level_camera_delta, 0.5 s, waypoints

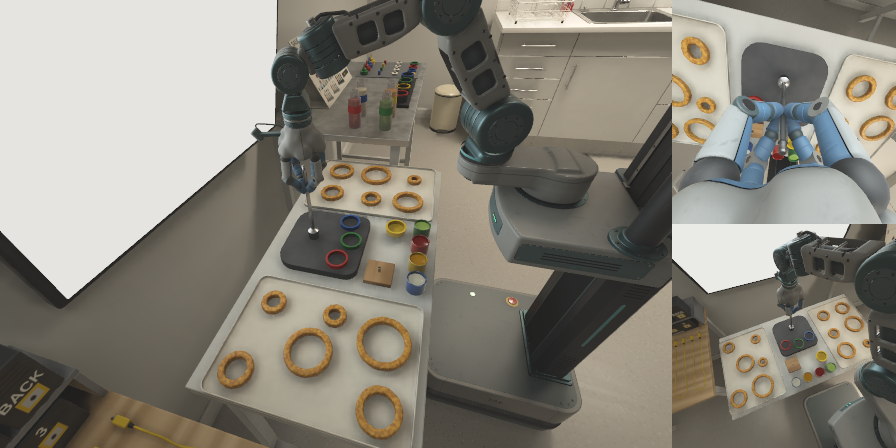R -95 432 619, 0 100 0, 77 0 64, 3, tips 0 -14 157, 13 0 157, 0 8 156, -9 0 156. Base. Camera 632, -4 67 74, 100 6 0

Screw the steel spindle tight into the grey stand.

R497499500500546501497t500524484i463499471m500466473r532500475 B500500500
